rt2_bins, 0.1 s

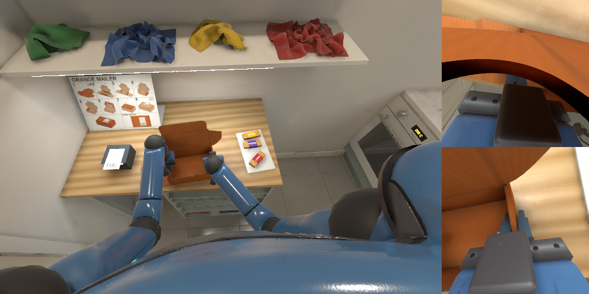R 530 -67 33, 58 -6 -81, -6 -100 3, 15. L 519 157 44, 1 0 -100, -4 -100 0, 3. Base. Camera 92 -15 855, 52 -11 -85, -21 -98 0

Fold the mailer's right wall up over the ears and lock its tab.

0 128 127 124 128 128 128 174 128 128 128 128 128 128 255 128 128 128
